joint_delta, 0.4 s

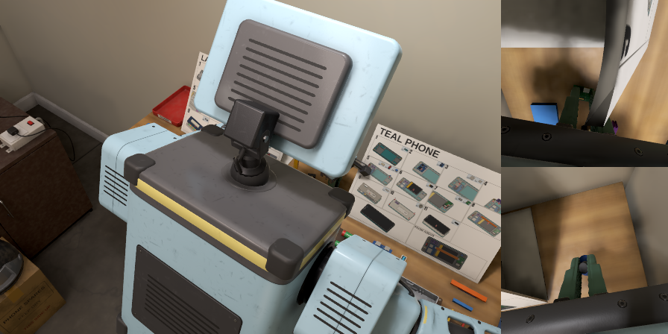R joints 66 73 -57 81 77 -52 6, 535 -570 63, 44 0 -90, 0 -100 0, 10. L joints 88 3 -81 62 64 -87 -45, 547 5 20, 2 4 -100, -97 22 -1, 16. Torso joints 454. Base. Camera -305 -291 1075, 53 40 -75, 59 -81 -1

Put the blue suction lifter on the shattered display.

R500500500500500500500490 L493498497494496508497500 B500500500
